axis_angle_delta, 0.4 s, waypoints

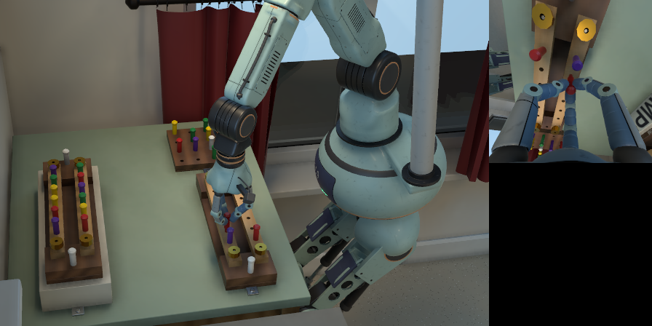R 358 250 92, 0 0 -100, 96 -27 0, 7, tips 0 -11 145, 11 6 145, -9 5 146. Base. Camera 659 1476 1155, -21 -78 -59, -97 22 5

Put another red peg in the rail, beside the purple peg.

position: -0.1 0.0 -1.1; rotation: -0.64 0.77 -0.10 0.1; gripper: 0.0; thumb: 0.0 1.1 -0.6; index: -1.4 -0.8 -0.9; middle: 1.5 -0.8 -0.9
base: 0.0 0.0 0.0
